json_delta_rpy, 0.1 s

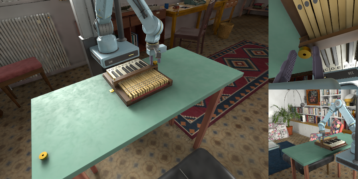R 524 79 91, 0 0 -100, -14 -99 0, 38. Base. Camera 1089 -361 479, -68 37 -63, 53 85 -8

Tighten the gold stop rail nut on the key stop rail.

{"arm": {"position": {"x": 1.3, "y": 2.7, "z": 0.0}, "rotation": {"roll": 0.0, "pitch": 0.0, "yaw": 1.9}, "grip": 0.31}}
